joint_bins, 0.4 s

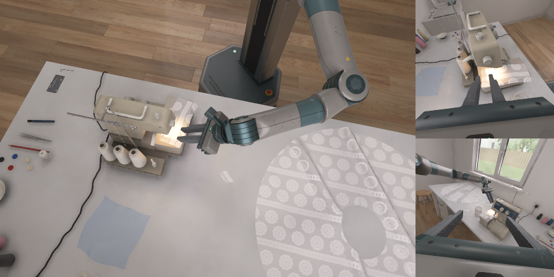R joints 46 40 -19 126 -78 71 -19, 509 -83 412, 12 93 -34, 99 -11 5, 128. L joints 43 70 -43 90 -72 55 -48, 662 436 186, 47 -58 -67, -78 -63 0, 25. Torso joints 691. Camera 795 777 1023, -22 -31 -92, -84 53 2

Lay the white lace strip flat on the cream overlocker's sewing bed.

128 128 128 128 128 128 128 255 130 137 132 131 135 135 128 49 128
